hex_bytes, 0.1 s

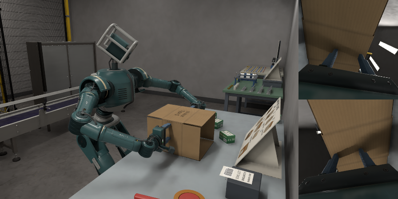R 96 448 1040, 51 0 86, 0 100 0, 64. L 250 450 1294, -51 0 -86, -1 -100 0, 64. Base. Camera 577, 0 26 97, 100 0 0

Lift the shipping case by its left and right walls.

7FF8008098008008006C28027FC8078008008006B0800800800
